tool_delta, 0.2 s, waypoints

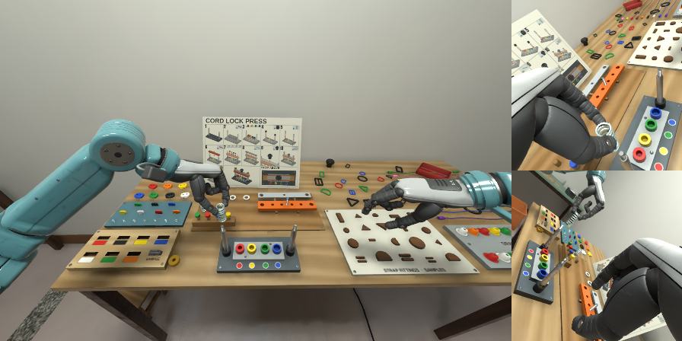R 270 298 244, -35 93 15, -85 -38 37, 26, tips 15 19 124, 15 75 125, 6 44 74. L -85 301 280, 30 93 -22, -60 0 -80, 7, tips 15 -31 124, 16 -61 125, 7 -45 63. Base. Head 0 35. Camera 500, 0 58 81, 100 0 0

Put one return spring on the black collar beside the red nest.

R500500500t500499500i500500500m500500499 L504509507498501504493t501489497i502511497m500500500 B500500500 E500501
